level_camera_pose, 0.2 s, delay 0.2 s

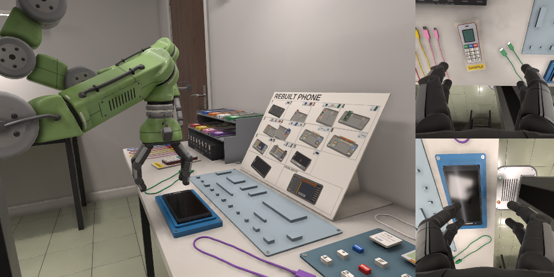R -116 215 604, -3 100 -1, -93 -4 -36, 83, tips 18 -50 147, 18 49 147, -18 49 147, -18 -51 148. L -144 130 997, 0 100 0, 36 0 -93, 126, tips 18 74 147, 18 -74 147, -18 -74 147, -18 74 147. Base. Camera 303, -1 19 98, 100 5 0
R471554401497600499407496464083t500500500i500500500m500500500r500500500 L464533499500600500536500407126t500500500i500500500m500500500r500500500 B500500500

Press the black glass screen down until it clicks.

R469539406499600499407499464126t500477500i500525500m500525500r500476499 L464532499500600500536500407126
